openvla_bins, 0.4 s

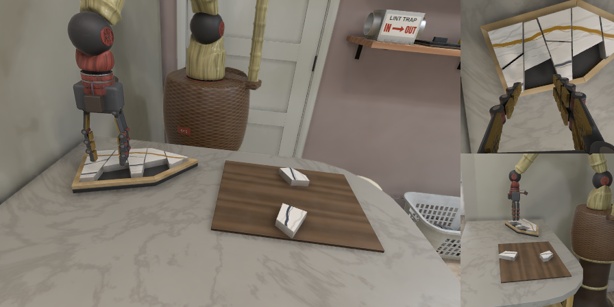R -307 1 664, -9 88 47, 99 5 11, 60. Base. Camera 432, 9 -87 -48

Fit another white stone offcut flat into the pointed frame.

203 122 135 130 110 117 125 128 128 128
